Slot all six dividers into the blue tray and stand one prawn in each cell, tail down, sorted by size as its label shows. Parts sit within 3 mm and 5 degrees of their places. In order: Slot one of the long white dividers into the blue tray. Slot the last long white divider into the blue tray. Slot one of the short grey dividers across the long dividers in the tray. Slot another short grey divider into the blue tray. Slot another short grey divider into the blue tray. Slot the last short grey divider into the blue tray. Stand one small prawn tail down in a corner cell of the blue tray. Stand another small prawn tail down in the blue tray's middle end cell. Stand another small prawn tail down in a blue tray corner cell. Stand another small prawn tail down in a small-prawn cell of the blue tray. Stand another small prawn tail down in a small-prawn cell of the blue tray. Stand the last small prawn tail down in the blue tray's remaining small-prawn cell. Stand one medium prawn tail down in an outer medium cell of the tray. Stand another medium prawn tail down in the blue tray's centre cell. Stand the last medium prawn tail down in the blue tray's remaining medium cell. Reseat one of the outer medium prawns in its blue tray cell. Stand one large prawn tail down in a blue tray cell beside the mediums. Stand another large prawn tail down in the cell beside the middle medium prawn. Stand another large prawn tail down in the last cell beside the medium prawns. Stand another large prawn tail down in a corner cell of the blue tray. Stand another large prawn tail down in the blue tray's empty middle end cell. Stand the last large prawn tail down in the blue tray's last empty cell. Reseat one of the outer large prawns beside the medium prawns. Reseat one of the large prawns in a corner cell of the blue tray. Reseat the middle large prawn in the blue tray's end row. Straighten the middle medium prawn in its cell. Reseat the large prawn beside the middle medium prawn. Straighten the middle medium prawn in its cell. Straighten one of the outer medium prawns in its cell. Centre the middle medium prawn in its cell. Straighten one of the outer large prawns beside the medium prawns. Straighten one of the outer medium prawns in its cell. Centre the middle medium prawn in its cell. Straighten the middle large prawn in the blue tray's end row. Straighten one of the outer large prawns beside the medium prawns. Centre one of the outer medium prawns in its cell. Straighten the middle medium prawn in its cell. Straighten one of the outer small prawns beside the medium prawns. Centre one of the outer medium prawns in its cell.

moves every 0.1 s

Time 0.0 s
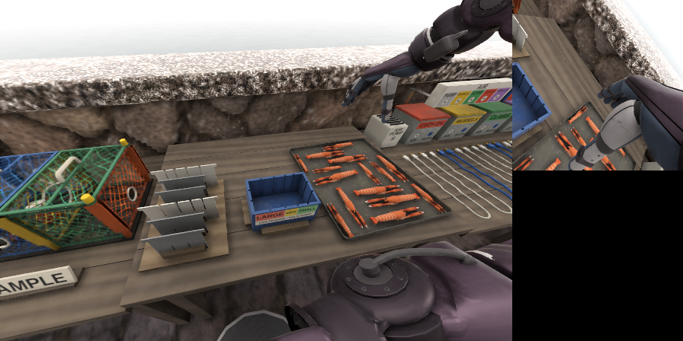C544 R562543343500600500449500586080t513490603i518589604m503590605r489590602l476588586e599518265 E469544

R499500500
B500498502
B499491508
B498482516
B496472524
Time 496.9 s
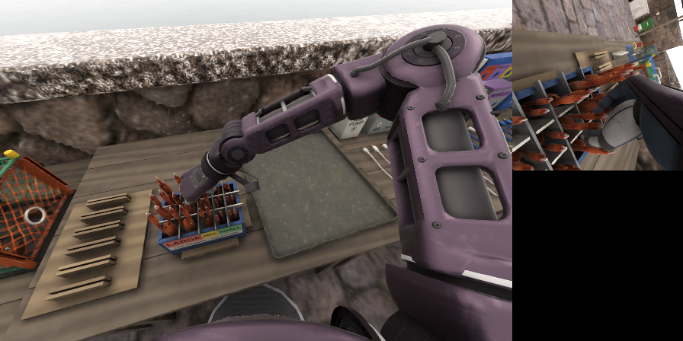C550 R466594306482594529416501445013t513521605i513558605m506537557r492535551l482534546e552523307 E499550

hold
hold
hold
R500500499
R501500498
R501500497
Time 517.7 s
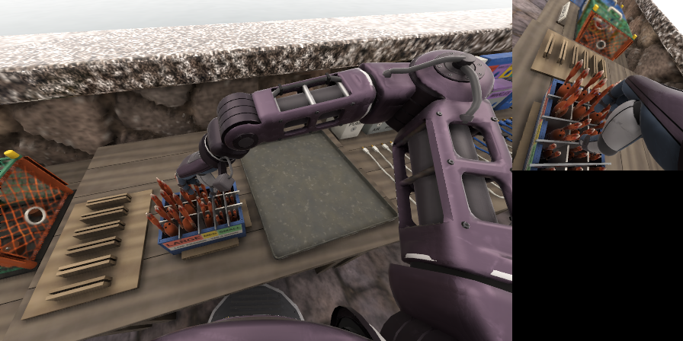C550 R470580300499600494402500518022t512515604i513564605m505536562r492533555l482533550e560529307 E499550

R499505500500493502500
R499510501499486503500
R499514501498481504500
R499517501498480504500
R499518500498483504500
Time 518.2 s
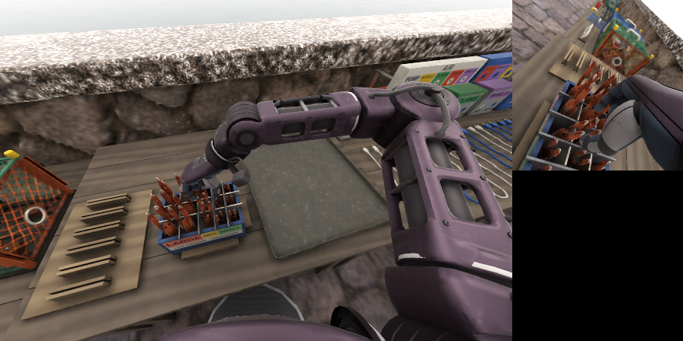C550 R470586301495599490400494492022t512515604i513564605m505536562r492533555l482533550e562539309 E499550

R499519499499490502500
R498519498
R498517497
R498514497t501504501i500495500
R499509498e500500500
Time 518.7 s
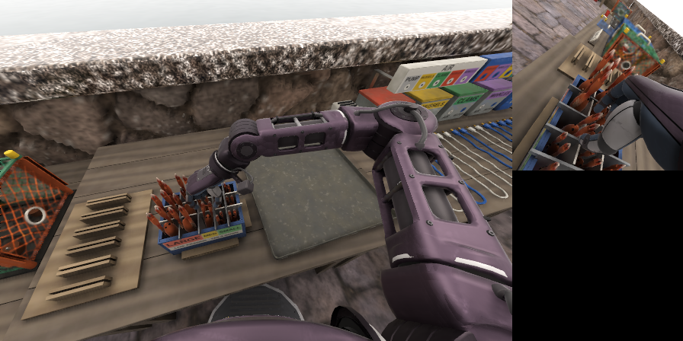C550 R470594300494599489401493487019t513517605i513561605m505536562r492533555l482533550e561547310 E499550

Rt500504500i500495500e500499500
R499500499t500505500i500495500
Rt500505500i500495500
Rt500502500i500497500
Rt500504499i500495499m500500499r500500499l500500499
Rm500500498r500500498l500500498
Rt500506499i501493499m500500497r500500497
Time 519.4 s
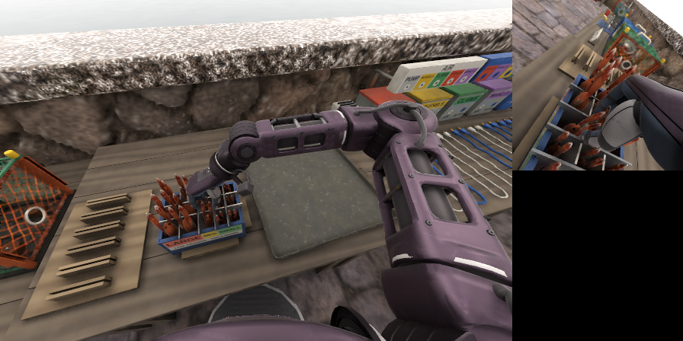C550 R470595300494599489401493487013t513521605i512557606m505536561r492533554l482533549e561547310 E499550

Rm500500497l501500498
Rr500501498l501500498
Rm500500498
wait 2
R499499499
R499498499501502500500
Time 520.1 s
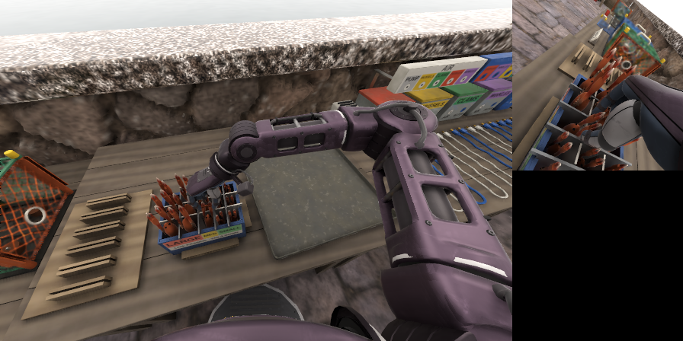C550 R470595300494599489401493487013t513520605i513556606m505537557r492534552l482533547e561547310 E499550

R499497498501505499500
R498496497502508499500
R498497495502511498500
R498498495502514497500
R498499494502516497500
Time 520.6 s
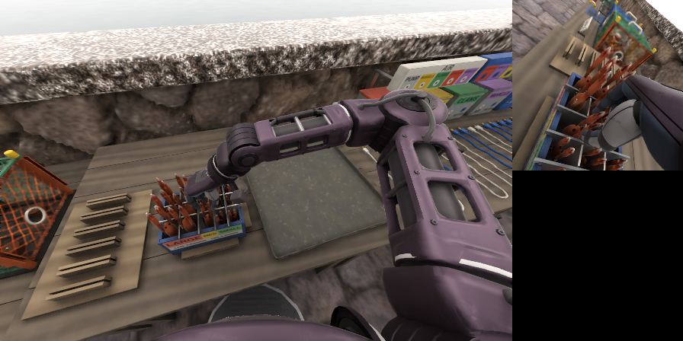C550 R469593299495600493400496502013t513521605i513556606m505537557r492534552l482533547e560541310 E499550

R497499494503517497500
R497499494503516497500e489487500
R497499495503516498500
R498499496503514498500
R498499496502512498500
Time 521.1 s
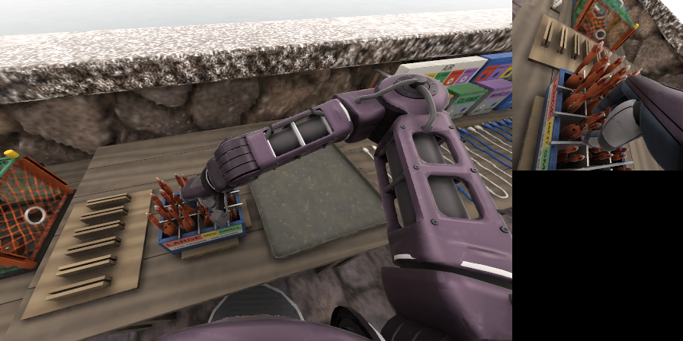C550 R469593297498600499404499528013t513521605i513556606m505537557r492534552l482533547e556536310 E499550

R498500497501509498500
R498500497501506499500
R499500498501504500500
hold
hold
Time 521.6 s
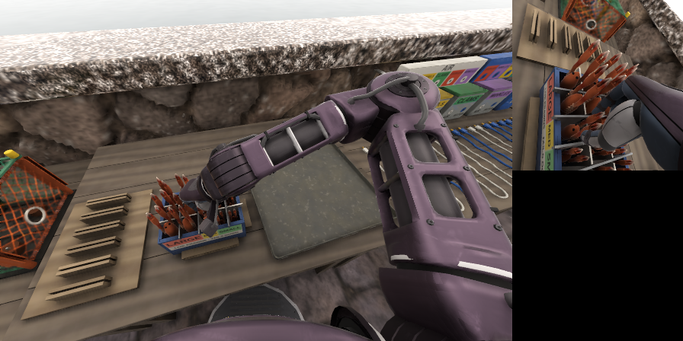C550 R469593296499600500407499538013t513521605i513556606m505537557r492534552l482533547e553536311 E499550

hold
hold
R499500499500500499500
hold
hold
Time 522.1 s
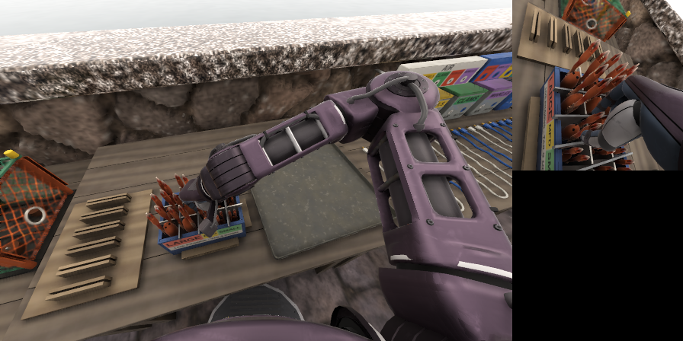C550 R468593296500600500407500538013t513521605i513556606m505537557r492534552l482533547e553536311 E499550

hold
R500500498
R500501498
R499503499
R499504499
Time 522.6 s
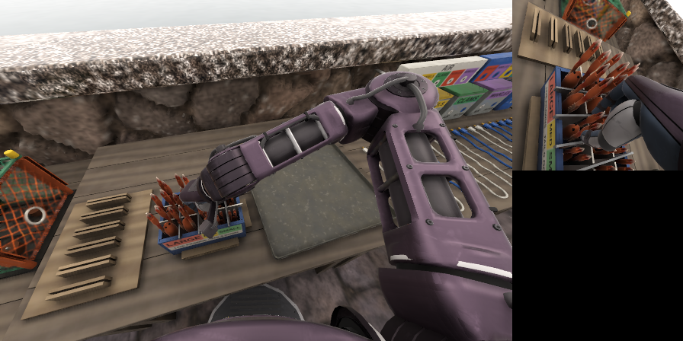C550 R469593296500600500407500538013t513521605i513556606m505537557r492534552l482533547e553536311 E499550

R499505499
hold
hold
hold
R500501501t501506499i500494498r499500499l500501499
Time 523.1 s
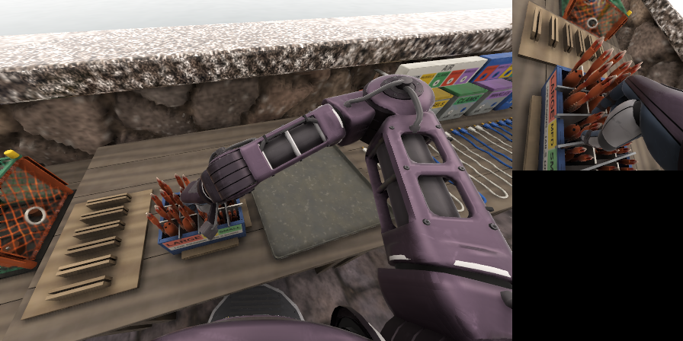C550 R469595296500600500407500538013t512521605i513556606m505537557r492534552l482533547e553537311 E499550

R500501502
R501501503
R501501503
hold
hold
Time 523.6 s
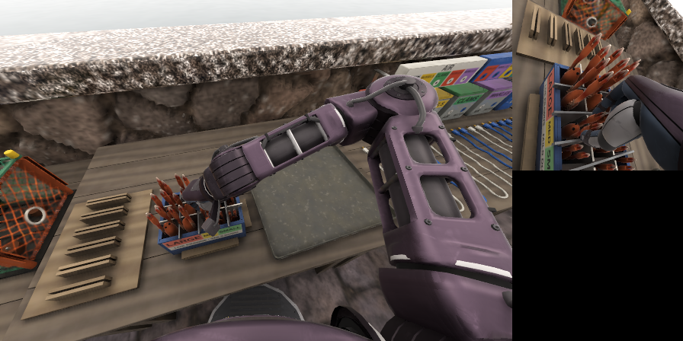C550 R469595297500600500407500538013t513521605i512556605m505537557r491534551l482534546e554537311 E499550

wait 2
R499500499t501505499i501496499
Rt500502500i500499500
Rt500499500i500501500
Rt500496500i500503500
Rt500495500i500505500
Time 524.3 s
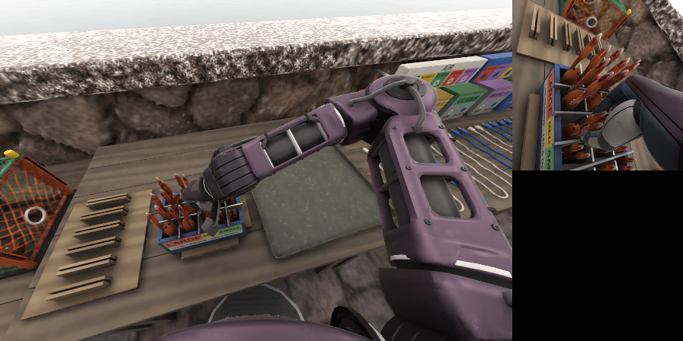C550 R469595297500600500407500538016t513519605i512558605m505537557r491534551l482534546e554537311 E499550

Rt500495500i500506500m500500502r500500502l500500501
Ri500504500m500500503
Rt500499500m500500504r500500503l500500501
Rl500500501
Rr500500502l500500501
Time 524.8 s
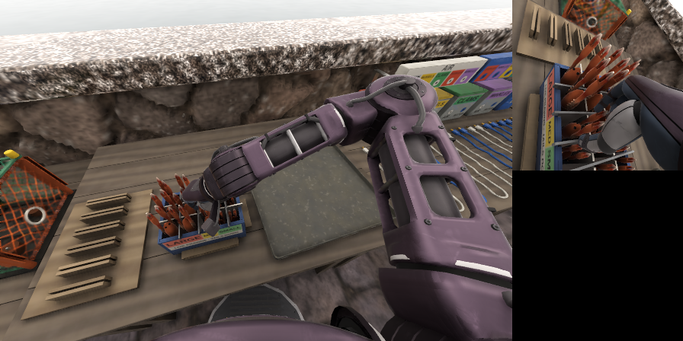C550 R469595297500600500407500538023t513515605i512564606m505536561r491534554l482534547e553537311 E499550

R499499499m500500501l500500501
R499493499r500500501l500500501
R499484499
R500475501
R500469503
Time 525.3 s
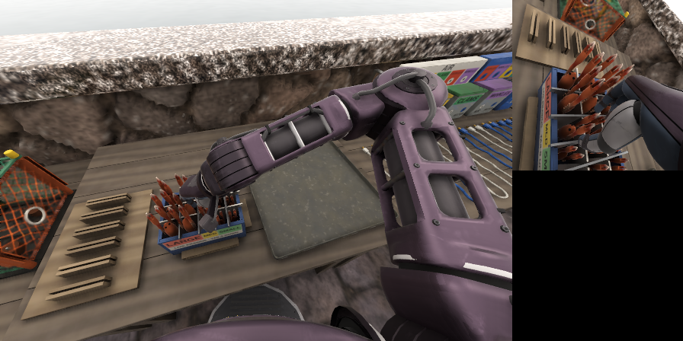C550 R469589297500600500407500538023t513515605i512564606m505536562r491534555l481534549e554533310 E499550

R501471505
R502478505
R501488503e505490496
R500496501
hold
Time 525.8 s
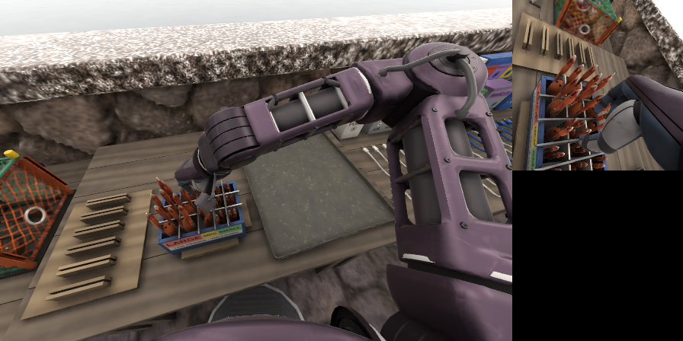C550 R470580299500600500407500538023t513515605i512564606m505536562r491534555l481534549e557527307 E499550

hold
R499492499500499500500
R499484499501497500500t500501500i500499500
R500483498505487500500
R501488497509476501500
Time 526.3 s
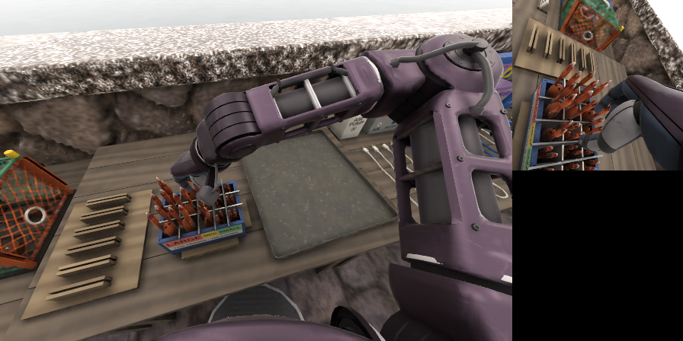C550 R470575299500600505404499527022t513515605i513563606m505536562r491534555l481534549e558525306 E499550

R502495497511469502500
R503499497512467502500
R503502497512466502500
R502503496513466502500
R502503497512467502500
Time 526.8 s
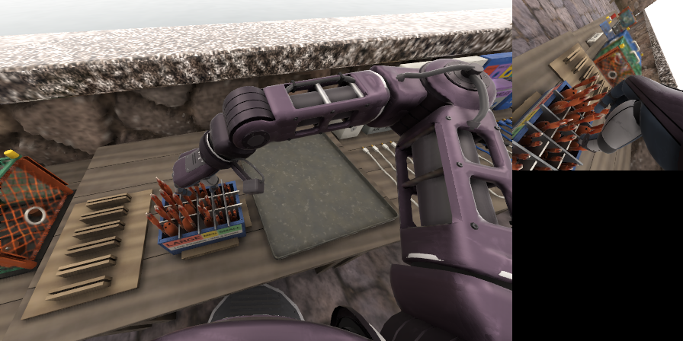C550 R471575298488597522405495470022t513515605i513563606m505536562r491534555l481534549e563531307 E499550

R502502497511470501500e504512502
R502502498509477501500
R500501498506484501500
R500501499503491500500
hold
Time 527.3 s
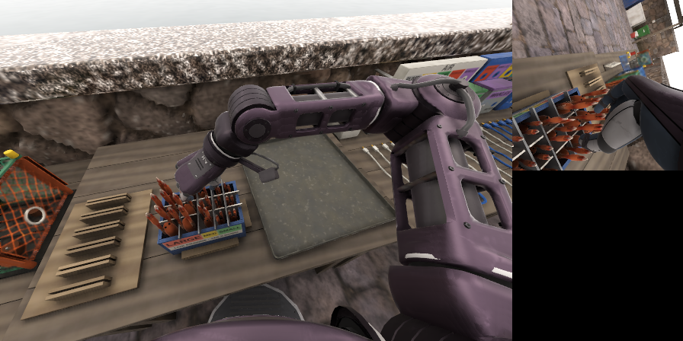C550 R472575298479594528418499443022t513515605i513563606m505536562r491534555l481534549e564536308 E499550

R499500499
hold
hold
R497507502
R495516504
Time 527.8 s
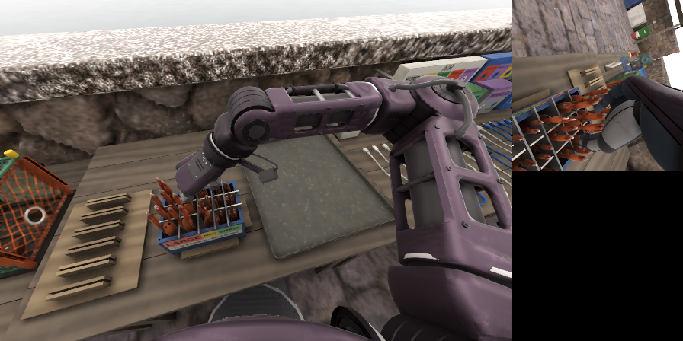C550 R472577298480594528418499443022t513515605i513563606m505536562r491534555l481534549e564537308 E499550

R493526507
R492531509501501500500
R492530508
R493525507
R495520505500500500500
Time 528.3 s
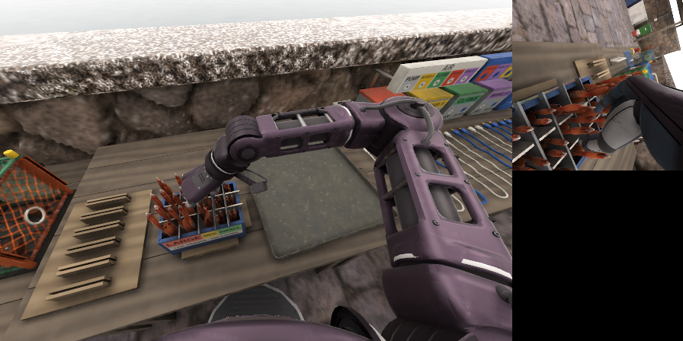C550 R469591303480594528418499443022t513515605i513563606m505536562r491534555l481534549e561545310 E499550

R496516504e496507501
R497510502
hold
hold
Rt500506500i500494500l501499501
hold
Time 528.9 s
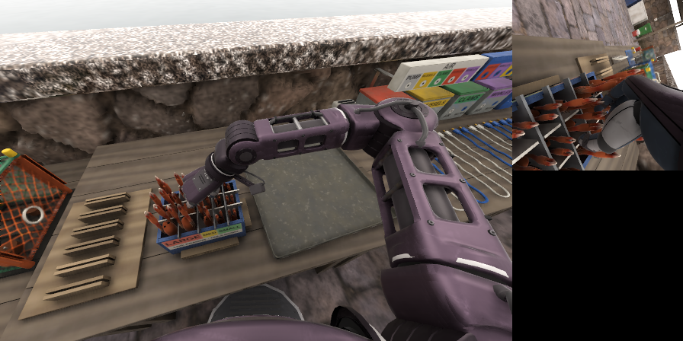C550 R468593304480594528418499443020t513517605i513562606m505536562r491534555l482534549e560546310 E499550

Rt500506500i500494500l501499501
Rt500506500i500494500
Rt500503499i501496499
Rt500505498i501494498m500500498r500500499l500500499
Rr500500497l500500498
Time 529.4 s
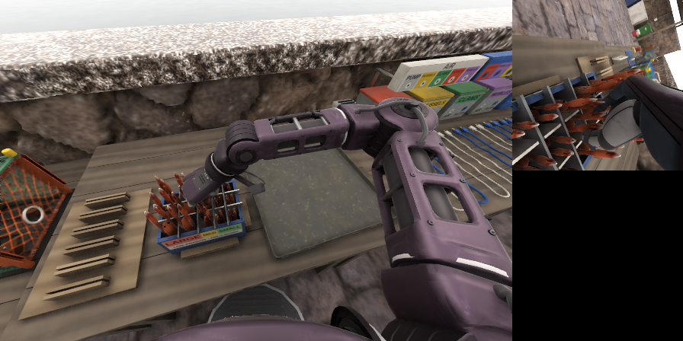C550 R468593303480594528418499443013t513521605i513557605m505536562r491534555l482533550e560546310 E499550

Rt500507499i500494499m500500497
Rl500500498
Rm500500498r500501498l500501498
hold
Rt501504499i501497499m500500499
Rt501503499i501498499
Rt501498500i500503500m500500502r500500502l500500501
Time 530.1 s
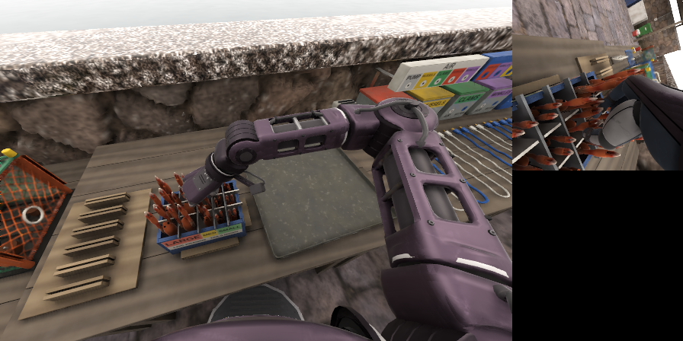C550 R468593304480594528418499443008t512524604i513553605m506536558r491535551l482534546e560546310 E499550

R499499498t500493500i499508501m500501503l501499502
Rt500492500i499509501l501499503
R499499499i500507500m500500502r500500502
hold
Ri500501500m500499501l500500501
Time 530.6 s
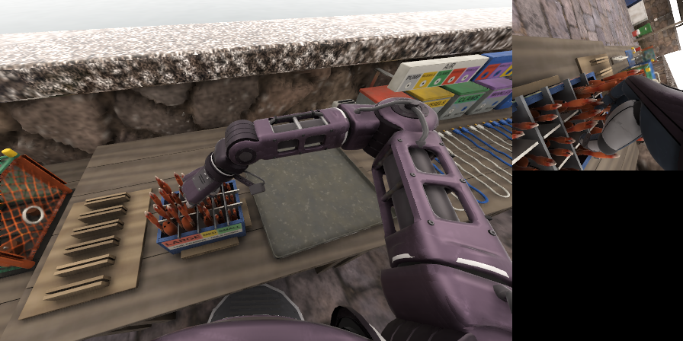C550 R468593303480594528418499443021t512516604i513563605m506537562r492535554l482533549e560546310 E499550

Rr500499501
R500497498
R501492497
R502485495
R503479493
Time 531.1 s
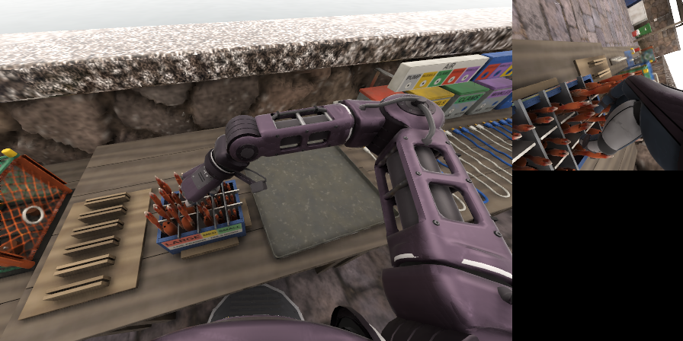C550 R469589302480594528418499443021t512516604i512563605m506536562r492534555l482533550e561544310 E499550

R505472491
R506467489
R506468489
R504475491
R502485495
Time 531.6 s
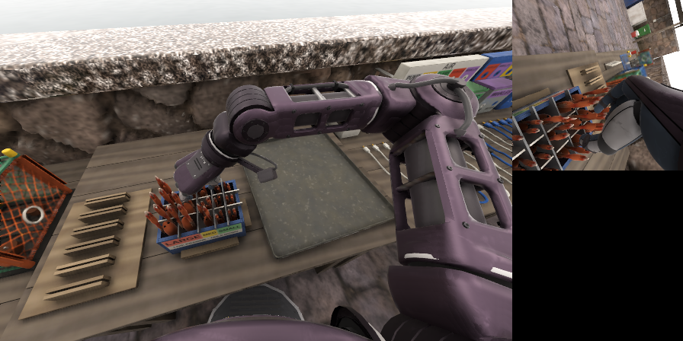C550 R472575298480594528418499443021t512516604i512563605m506536562r492534555l482533550e564536308 E499550

R501493498
hold
R499500499
hold
R498499499
R499496500499503500500e501493498
R499493500498508501500t500505500i500495500
